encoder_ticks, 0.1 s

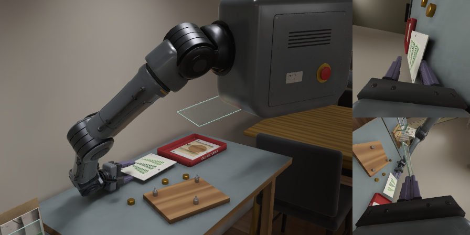R joints -12 56 1 131 -53 29 133, 319 -133 325, 5 98 -21, 1 21 98, 2. L joints 29 44 -67 56 -9 57 125, 512 242 40, 40 -90 -15, -7 14 -99, 50. Torso joints 642. Base. Camera -712 670 682, 84 -43 -32, -46 -89 -1
1908,2691,2064,3542,1445,2374,3557,2,2373,2551,1284,2688,1949,2697,3476,50,642,0,0,2048

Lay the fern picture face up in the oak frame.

1907,2689,2065,3541,1446,2377,3556,0,2376,2544,1284,2689,1947,2687,3475,50,642,0,0,2048
